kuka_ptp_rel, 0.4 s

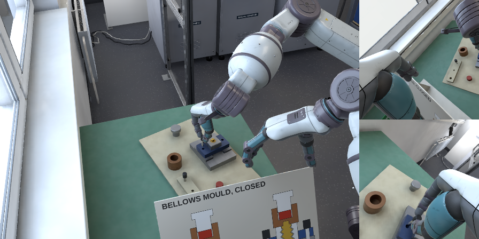R joints 154 18 -113 92 -96 95 -61, 814 -24 122, -1 0 -100, 62 -78 -1, 1, tips 21 42 152, 25 72 154, 9 55 79. L joints 151 64 -70 120 90 -101 55, 602 273 344, 0 0 -100, -100 0 0, 119, tips 21 14 152, 30 -130 154, 6 -130 154. Torso joints 276. Camera 728 901 998, 13 -75 -65, -99 -14 -4

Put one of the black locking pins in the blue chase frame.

R: PTP_REL {A1 -0.17, A2 0.05, A3 -0.15, A4 0.08, A5 -0.14, A6 0.06, A7 0.58}
R: GRIP(0.0)
